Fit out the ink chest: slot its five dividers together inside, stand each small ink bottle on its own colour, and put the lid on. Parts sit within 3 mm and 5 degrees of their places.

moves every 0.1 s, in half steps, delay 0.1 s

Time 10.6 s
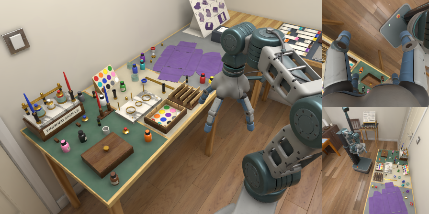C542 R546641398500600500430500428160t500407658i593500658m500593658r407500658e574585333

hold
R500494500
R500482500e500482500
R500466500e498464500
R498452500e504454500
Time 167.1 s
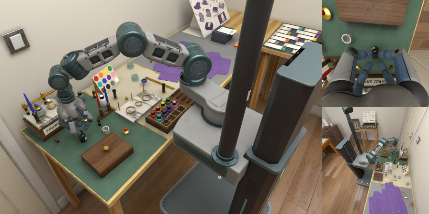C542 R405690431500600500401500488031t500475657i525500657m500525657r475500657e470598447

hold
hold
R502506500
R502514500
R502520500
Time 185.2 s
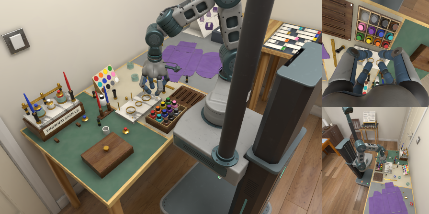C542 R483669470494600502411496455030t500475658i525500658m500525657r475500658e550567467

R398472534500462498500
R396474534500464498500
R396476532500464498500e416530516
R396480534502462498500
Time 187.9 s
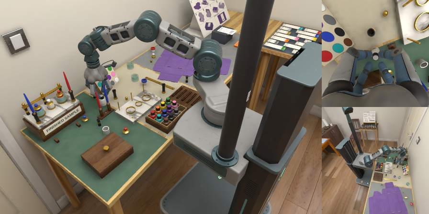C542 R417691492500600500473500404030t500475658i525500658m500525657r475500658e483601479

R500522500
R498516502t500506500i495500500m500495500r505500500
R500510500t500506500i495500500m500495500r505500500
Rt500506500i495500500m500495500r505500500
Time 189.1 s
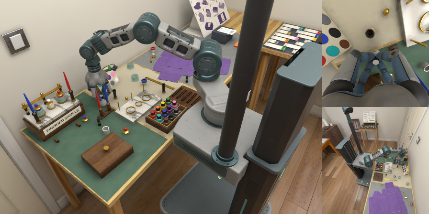C542 R417695492500600500473500404015t500484657i517500657m500518657r483500657e482603479

R504418500t500515492i478500488m500478488r521500488
R520404500500506500500i478500487
R542402500500512500500
R568416499500522500500
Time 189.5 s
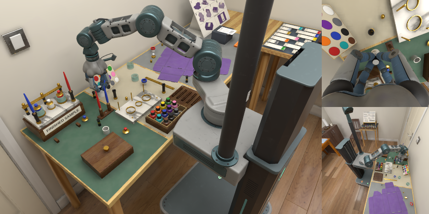C542 R418679492500600500471500404015t500485657i517500657m500518657r483500657e487595479

R591436499500532498500
R605458497500536498500e601450496
R611474491500538498500e605456493
R616488488498538498500
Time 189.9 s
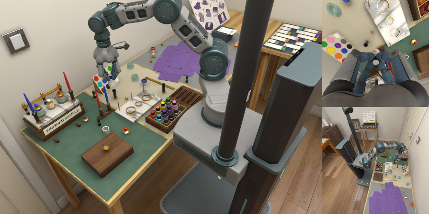C542 R436665491499600501452500412015t500485657i517500657m500518657r483500657e505582478

R614496484498538498500
R614504482498540498500
R615508478500540498500
R613512473500538498500
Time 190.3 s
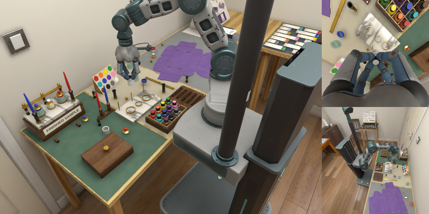C542 R460663488500600500429500429015t500485657i517500657m500518657r483500657e527573475

R612514471498538500500
R610514469498538500500
R608514465498538498500
R606514463498538498500
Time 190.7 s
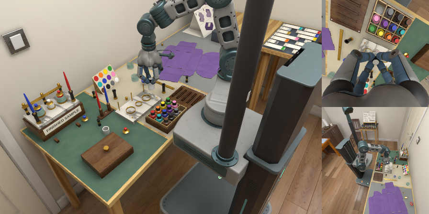C542 R484666482499600501412500452015t500485657i517500657m500518657r483500657e548567470

R605516460498536498500
R599522460498534498500e576494468
R584528462500530498500
R561534470500520498500
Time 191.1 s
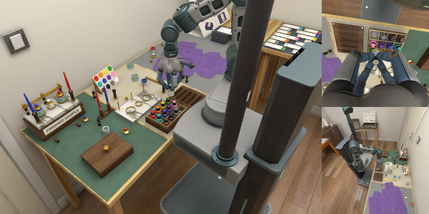C542 R507670474500600500403500478015t500485657i517500657m500518657r483500657e566565464

R536536484498510500500
R515530493498504500500
R506518497
R500510500
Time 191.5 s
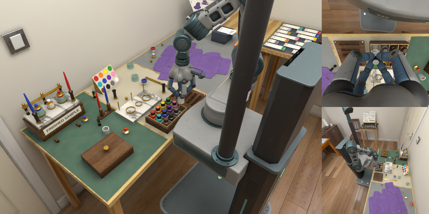C542 R516677470500600500401500488015t500485657i517500657m500518657r483500657e570565462

R500506500
hold
hold
Ri478501487m501478487r522501487
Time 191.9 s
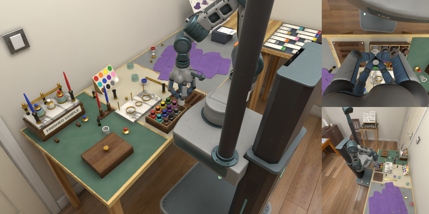C542 R516679469500600500401500488015t500485657i517500657m500518657r483500657e569565462

hold
R498500502
R498506502
R500514502
R500526500
R500532500
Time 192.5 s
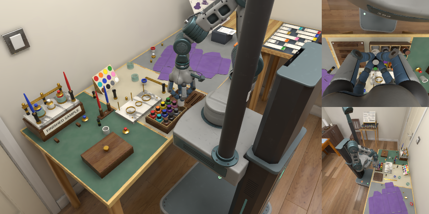C542 R516681470500600500401500488015t500485657i517500657m500518657r483500657e567565462

R500536500
R500538500
R500536500
R500532500
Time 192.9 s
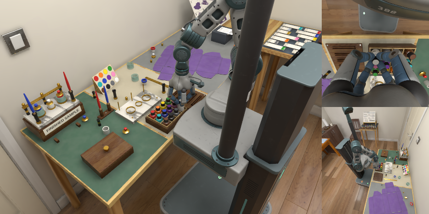C542 R516689470500600500401500488015t500485657i517500657m500518657r483500657e560566464

R500526500
R502520500
R502512500
R500506500t500511495i483501491m501483491r517501491
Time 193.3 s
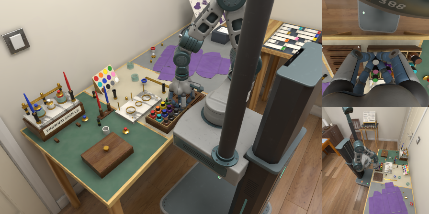C542 R516695470500600500401500488015t500485657i517500657m500518657r483500657e554568464

R500504500t500504498i494500497m500494497r506500497
R500504500t500499500i501500500m500501500r499500500
Rt500497500i503500500m500503500r497500500
Rt500495500i505500500m500505500r495500500
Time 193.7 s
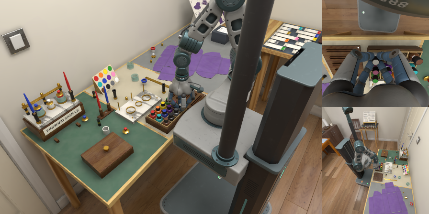C542 R516695470500600500401500488018t500483658i519500657m500520657r482500658e553569465

Rt500493500i506500500m500506500r495500500
Rt500495500i503500500m500503500
R500496500t500498500m500500501
R500484500m500499500
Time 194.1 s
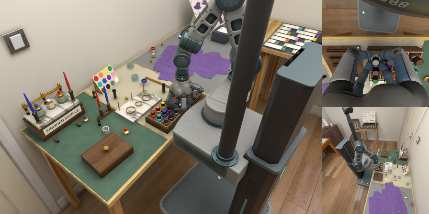C542 R516696470500600500401500488029t500476658i524500657m500525657r477500657e553569465

R500470500m500499500
R496452498
R487438491
R466440474
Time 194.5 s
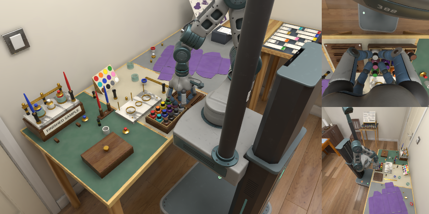C542 R515688469500600500401500488028t500476657i524500657m500524657r476500658e559567464

R446452458500502500500t500498500i502500500m500502500r498500500e495500491
R427468444e462504498
R420480438500502498500t500498500e435504509
R414490435498502500500e419506508
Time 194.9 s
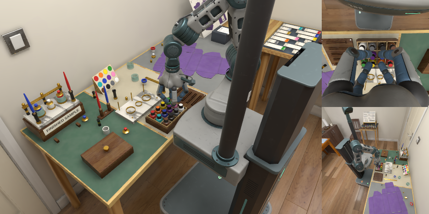C542 R503678460500600500401500489031t500475657i525500657m500525657r475500658e559566463

R412496435498502500500
R416500433500502500500
R416500435500502502500
R414500435500502502500
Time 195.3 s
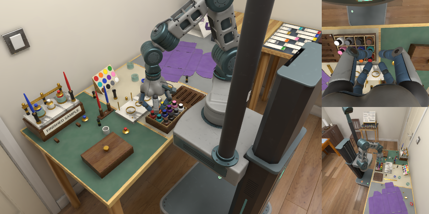C542 R485677446501600500400501491033t500474658i526500657m500526657r474500658e541568462

R416500435
R414500433500502502500
R416500435
R416502435500502502500e427534464
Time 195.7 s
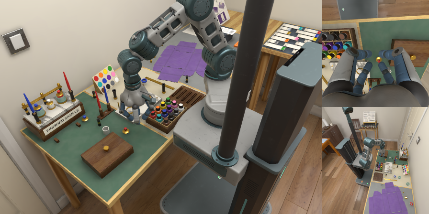C542 R466677431501600500400501492033t500474658i526500657m500526657r474500658e524572457

R414504435e425538462
R416508435498502502500e421540462
R418514435498504502500e425538462
R427526444e429538463
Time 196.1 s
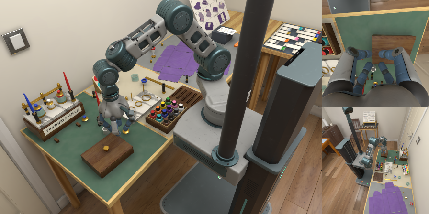C542 R448679417501600500400501494033t500474658i526500657m500526657r474500658e507580449

R440534454e441540466
R461538470
R482536484500500502500
R494526495
